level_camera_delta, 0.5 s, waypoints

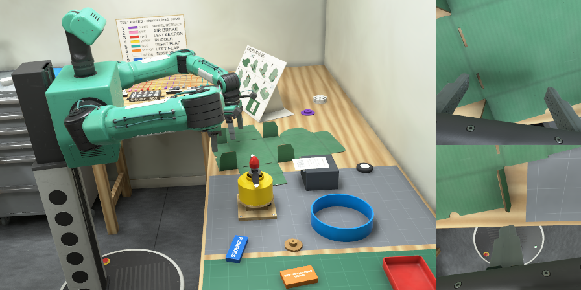R -65 713 1423, -1 100 0, 14 0 -99, 0. L 23 735 1610, 9 99 -8, -31 -5 -95, 104. Base. Camera 809, -3 44 90, 100 7 0

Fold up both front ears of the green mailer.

R490540495503500501500 L550520480502534491499 B500500500
